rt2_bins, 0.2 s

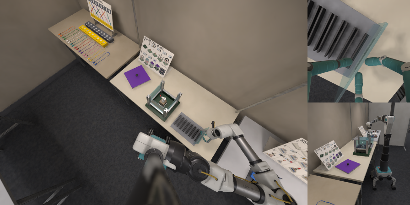R 274 -354 978, -1 0 -100, -29 -96 0, 26, tips 0 -20 199, 17 10 199, -15 9 200. Base. Head 24 69. Camera 25 11 1992, 33 15 -93, 40 -92 -1

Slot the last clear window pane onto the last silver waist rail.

0 128 128 128 128 128 128 229 128 130 128 126 127 128 130 127 128 128 128 128 128 128
